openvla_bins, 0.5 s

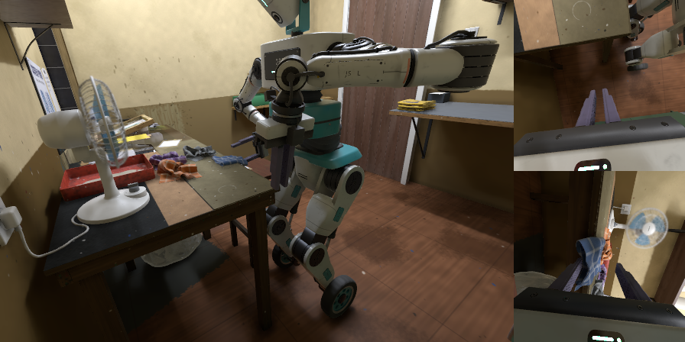R -98 -78 1157, -82 39 -41, -19 -88 -44, 80. L 57 29 612, -4 85 53, 84 -25 47, 16. Base. Camera 1134, -6 -92 -38

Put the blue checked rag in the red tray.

129 129 129 128 128 128 56 128 128 128 128 128 128 32 128 128 128
